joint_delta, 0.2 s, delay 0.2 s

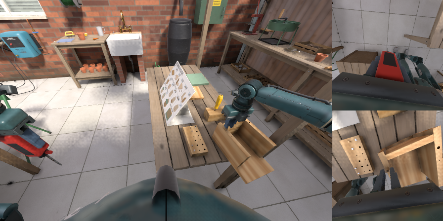R joints 70 55 -79 94 78 -85 29, 482 -306 176, 1 1 -100, 16 -99 0, 14. L joints 110 96 -98 128 -83 101 -147, 296 397 321, -1 -1 -100, 1 -100 1, 42. Torso joints 481. Base. Head 0 44. Camera 112 0 633, 72 0 -70, 0 -100 0

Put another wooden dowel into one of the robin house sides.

R500500500500500500500486 L501500501500501501501490 B500500500
